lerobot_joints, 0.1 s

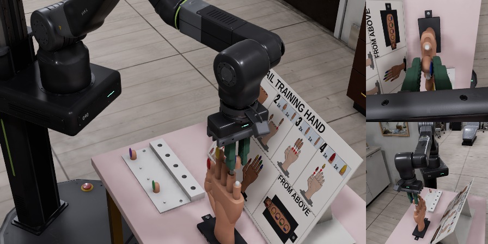R joints 19 59 32 3 89 16, 710 -276 265, 1 4 -100, -57 -82 -4, 17. Torso joints 506. Camera 1022 -1111 1018, -37 71 -60, 89 46 0
{"j1.pos": 18.5, "j2.pos": 58.9, "j3.pos": 32.3, "j4.pos": 2.6, "j5.pos": 88.6, "j6.pos": 16.1, "grip.pos": 16, "t1.pos": 505.7}

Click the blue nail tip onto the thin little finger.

{"j1.pos": 18.6, "j2.pos": 60.6, "j3.pos": 32.3, "j4.pos": 2.6, "j5.pos": 86.5, "j6.pos": 16.0, "grip.pos": 0, "t1.pos": 505.8}
